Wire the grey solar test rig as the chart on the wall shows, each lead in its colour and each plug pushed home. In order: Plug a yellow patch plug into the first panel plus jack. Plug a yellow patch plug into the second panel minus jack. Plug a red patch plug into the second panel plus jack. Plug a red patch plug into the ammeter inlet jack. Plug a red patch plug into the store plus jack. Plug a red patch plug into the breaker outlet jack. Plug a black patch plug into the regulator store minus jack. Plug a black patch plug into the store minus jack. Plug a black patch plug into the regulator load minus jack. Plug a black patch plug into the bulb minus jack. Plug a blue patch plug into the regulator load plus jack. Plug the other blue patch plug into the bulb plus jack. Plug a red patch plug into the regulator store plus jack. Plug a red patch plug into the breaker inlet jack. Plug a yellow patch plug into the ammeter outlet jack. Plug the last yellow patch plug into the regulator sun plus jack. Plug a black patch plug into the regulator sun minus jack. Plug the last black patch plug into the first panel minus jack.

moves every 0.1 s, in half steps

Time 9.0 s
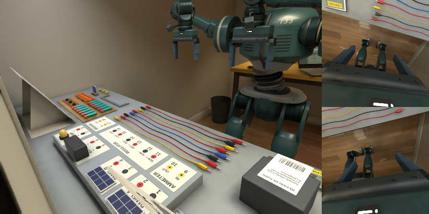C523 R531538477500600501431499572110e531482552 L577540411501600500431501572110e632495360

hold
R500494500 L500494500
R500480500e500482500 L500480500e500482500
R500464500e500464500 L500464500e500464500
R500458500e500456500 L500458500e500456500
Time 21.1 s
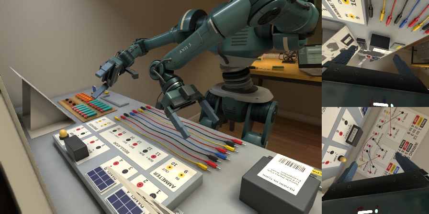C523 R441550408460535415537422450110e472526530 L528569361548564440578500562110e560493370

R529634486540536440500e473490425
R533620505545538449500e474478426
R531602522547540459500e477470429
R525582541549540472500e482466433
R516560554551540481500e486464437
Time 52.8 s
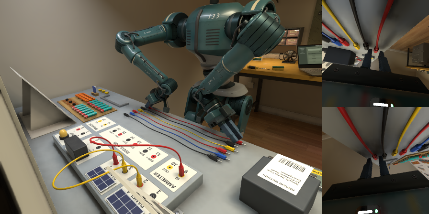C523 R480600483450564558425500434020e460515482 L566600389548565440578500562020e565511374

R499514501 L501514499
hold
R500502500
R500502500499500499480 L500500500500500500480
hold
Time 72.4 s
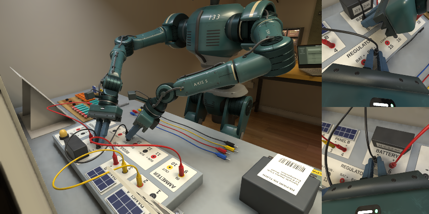C523 R441589383479575437405500532012e457520487 L468591393432573509515502599012e574525371

R501542499 L501538499
L501534499
hold
hold
hold
R501516501 L501516499
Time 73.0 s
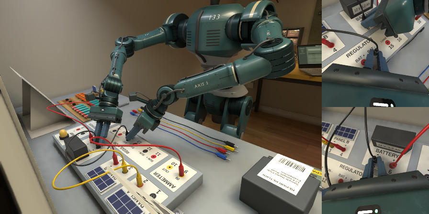C523 R441590383479574436405500532012e457521486 L468591393432572509515502599012e574526372

R501504501505500497511 L501502499500500492511
R501500501505500497500e500490497 L501500499
Re502490491
L499496501
R502494504 L503494500
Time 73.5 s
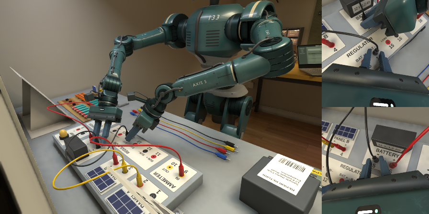C523 R442589383480576438405501532023e457519486 L469591393434575509515501599023e574525371

R505472518 L517470499e515476489
R512444535 L535442497
R517428556503498500500 L555428496500502497500
R522430568510496498500 L566430495498504490500
R525438577518490495500 L572436495496506480500
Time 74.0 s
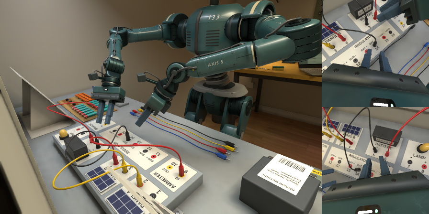C523 R446574396482579441404500529023e450509498 L482575392438578509517502599023e585515367

R527448581526484492517 L575448497496510472517
R527462575532480491500e492456536 L569462498496514469500
R523474567534478493500e498460520 L561472498494514468500
R522482560532478494500e501470511 L555480498491514468500
R520484558531478496500e500480508 L552484499491516468500
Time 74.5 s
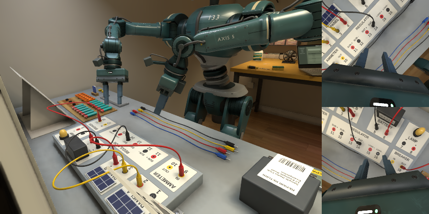C523 R453565415496593463401500511040e448498507 L499566391464593510529501596040e591504366

R519486557532478497500 L552486499490516469500
R519488557534478498500 L552488499490514469500
R520492558533478500500 L552492499489514471500e490472505
R520494558531478501500 L552494499489514471500e490474505
R519496560530478503500 L554496497486514471500e490478505
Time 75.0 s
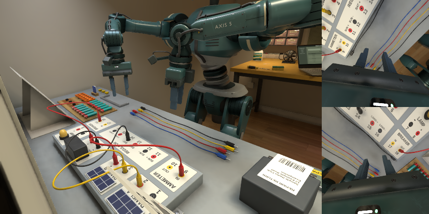C523 R458562431501600492401500489040e448493508 L513563391492600503542501591040e589497366

R519498557531478504500 L554498497486514471500e490482505
R519500557531478504500 L552500499486514471500e488484505
R519502557530478505500 L551502500484514473500e488484505
R517504556530478508500 L551504497483514474500
R517508556530478511500 L550506499483514474500
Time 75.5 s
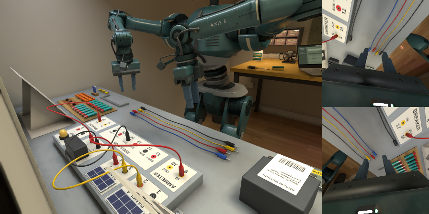C523 R463563447493598520405500468040e450490506 L528563391517598488554501584040e586493368

R518508554529478510500 L548508497483514474500
R517510553529478510500 L548512497483514474500
R517512550529478513500 L547514499482514475500
R515514549528478514500e511492472 L544514499480514477500
R515516546526478516500 L542516498480514477500
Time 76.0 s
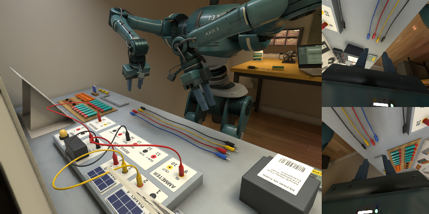C523 R468567461475588541414500449040e452488501 L540566390535588468566501575040e581492369

R514518545525478517500 L540520498479514476500
R515524543525478517500 L541524499479514476500
R514528545525478517500 L541528499479514478500e458510514
R517538547524478519500 L544538499478514480500
R518550549521478519500 L545550498479514481500
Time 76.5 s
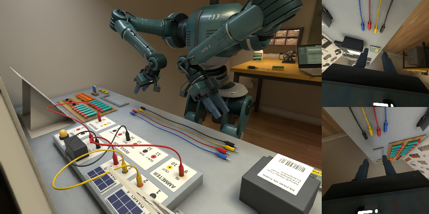C523 R472575474451570552427500432040e456492490 L552575390547570446575500566040e571495372

R515562543515484513500 L540562498484510485500
R512566532507492507500 L530566500491506492500
R508558521503496503500 L518558500
R505544510 L508544500
R501524501 L503524500500500500500
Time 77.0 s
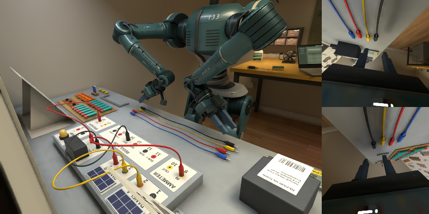C523 R474590481444564553431500427040e459504482 L558590390548564440578500562040e565507373

hold
hold
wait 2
R500500500
R500502500500500500480 L500502500500500500480
R496512502500502500500 L500514494499498501500
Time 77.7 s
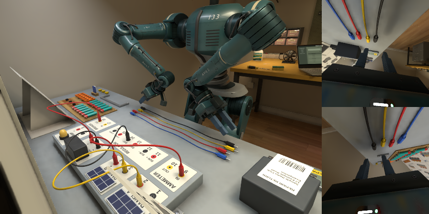C523 R474591480444564553431500427032e459505482 L558590390548564440578500562036e565507374

R492524503e501512499 L499526489499494501500
R492528503500504500500e503514494 L502530489500494500500e497514500
R493526502 L502528491500494500500
R496524502 L501524496
R497524503 L501524496
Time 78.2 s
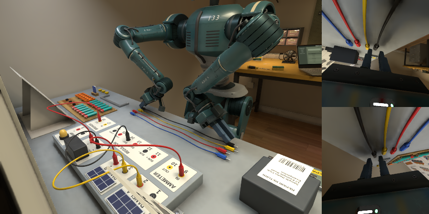C523 R472598481445564554430500429020e459509482 L559598387550564442575501566020e564511374

R499520501 L500522497
R499518501 L501518499
R500510500
hold
L500506497
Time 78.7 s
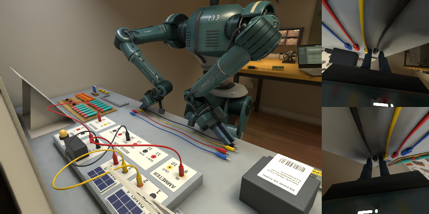C523 R472601482445564554430500429020e459512481 L559600387550564442575501566020e564514374

R501502499499500499480 L501504499501500499480
L501504499
hold
R497502497
R497496497 L499498499
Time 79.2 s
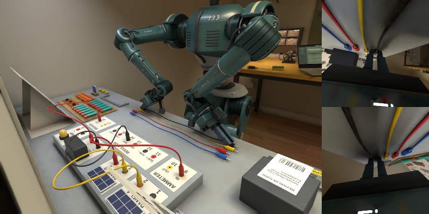C523 R472601481446565554430500429012e459512481 L559600387551564442575500566012e564514374

R491470492500502500500 L489472501
R484440485 L475440504501500501500
R478422477497506497500 L461420511504494504500
R473418470494512495500 L453416514507488507500
R468424466488520489500 L447424514511482512500
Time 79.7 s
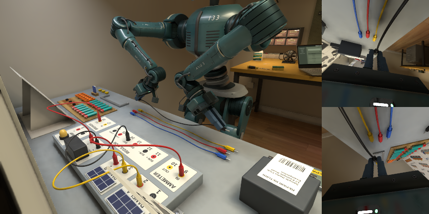C523 R467583475452569555425500434012e456499487 L549583389551569448571500570012e565504374

R468434466484524488500 L443434516515476516500
R471448466481526485500e486458549 L444446517517474518500
R473458467478526486500 L448458516517476520500
R473466467475524486500 L448466516517478523500
R474470466475522486500 L447470517515478525500e514480496
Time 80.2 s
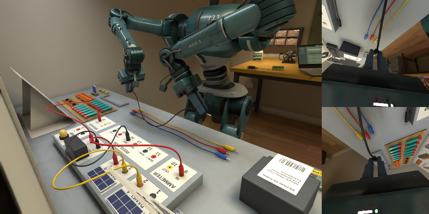C523 R459570466475585547412500453012e452489501 L534570394545584471553500585012e569497373

R474474466474522487500 L446472516515478525500
R473476465474522490500 L444476514514478526500
R472480462474522490500 L443478516513478528500
R472480462473522492500 L443480519513478528500
R474484460471522493500 L441484517511480526500
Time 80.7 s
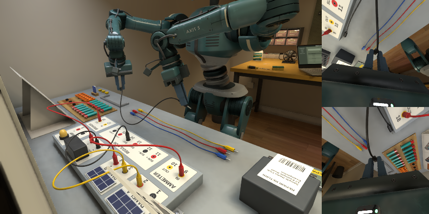C523 R451563455492596528404500473012e449489510 L519564398527596490534500594012e571494372

R472486459471522493500 L440486516510480528500
R471488458471522493500e495502520 L439488517509478529500
R471490458470522495500 L437490516507478528500
R469492456470522497500 L436492518506480529500
R466496454469520499500 L433494518504482531500
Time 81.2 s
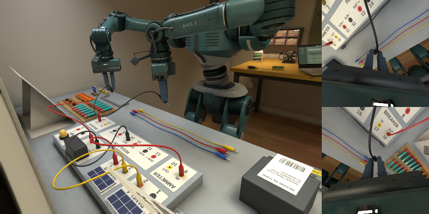C523 R443560443500600501400500494012e447490516 L501561402501600500515500599012e569496372

R465496449467516500500 L429496517505484534500e490502505
R465498449465512500500 L426498517503486535500
R463502448463508499500e495516514 L424502515503492535500
R462506447462504501500 L424506515505496537500
R465512447463502502500 L426510514503498538500
